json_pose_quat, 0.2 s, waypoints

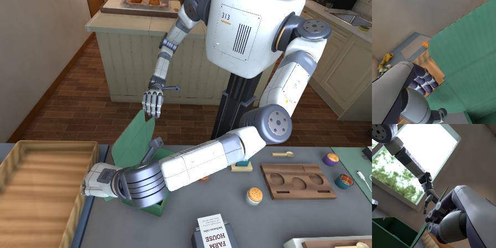R 419 -100 168, 63 62 -47, 33 33 88, 0, tips 14 39 123, 21 48 125, 4 50 125, -12 51 122, -28 53 109. L 715 38 185, -3 -24 -97, -44 87 -21, 39, tips 15 -18 125, 21 -73 125, 4 -72 126, -12 -73 122, -28 -74 109. Base. Camera 790 342 696, -56 -44 -70, -67 73 8
{"right": {"position": [0.419, -0.100, 0.168], "rotation": [0.201, 0.331, 0.790, 0.475], "gripper": 0.000, "thumb": [0.014, 0.039, 0.123], "index": [0.021, 0.048, 0.125], "middle": [0.004, 0.050, 0.125], "ring": [-0.012, 0.051, 0.122], "little": [-0.028, 0.053, 0.109]}, "left": {"position": [0.715, 0.038, 0.185], "rotation": [0.043, 0.222, -0.967, 0.116], "gripper": 0.039, "thumb": [0.015, -0.018, 0.125], "index": [0.021, -0.073, 0.125], "middle": [0.004, -0.072, 0.126], "ring": [-0.012, -0.073, 0.122], "little": [-0.028, -0.074, 0.109]}, "base": [0.000, 0.000, 0.000]}

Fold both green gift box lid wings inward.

{"right": {"thumb": [0.015, 0.043, 0.122], "index": [0.022, 0.050, 0.125], "middle": [0.004, 0.049, 0.125], "little": [-0.028, 0.052, 0.109]}, "left": {"position": [0.715, 0.039, 0.184], "gripper": 0.030, "thumb": [0.015, -0.023, 0.125], "index": [0.021, -0.068, 0.125], "middle": [0.004, -0.066, 0.126], "ring": [-0.012, -0.068, 0.122], "little": [-0.028, -0.069, 0.109]}}
